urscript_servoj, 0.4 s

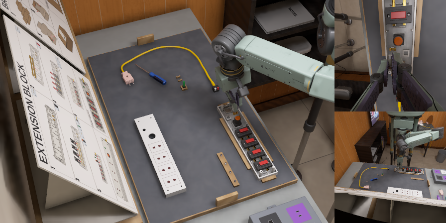R joints -73 109 82 130 62 89 -148, 540 26 79, -17 -1 -99, 99 2 -17, 5. Torso joints 606. Base. Camera 972 861 1124, -17 -63 -76, -96 28 -2
servoj([-1.2688, 1.9032, 1.4281, 2.2622, 1.0757, 1.5521, -2.5778])
rq_move(244)
set_torso([0.606])
set_base([0.000, 0.000, 0.0000])

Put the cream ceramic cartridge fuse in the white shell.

servoj([-1.2710, 1.8956, 1.4750, 2.2759, 1.1075, 1.5212, -2.6174])
rq_move(250)
set_base([0.000, 0.000, -0.0001])
